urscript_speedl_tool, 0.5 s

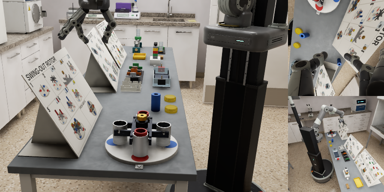R -180 201 1207, 0 100 0, -95 0 -30, 50, tips 0 -38 176, 30 124 157, 0 35 178, -30 124 157. Base. Camera 519, 1 34 94, 100 -2 0

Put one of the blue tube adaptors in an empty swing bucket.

speedl(in_tool([-0.268, 0.051, 0.037, 0.01, 0.01, -0.06]), a=5)
rq_move(172)
set_thumb([0.000, 0.000, 0.000])
set_index([0.000, 0.000, 0.000])
set_middle([0.000, 0.000, 0.000])
set_ring([0.000, 0.000, 0.000])
set_base([0.000, 0.000, 0.000])
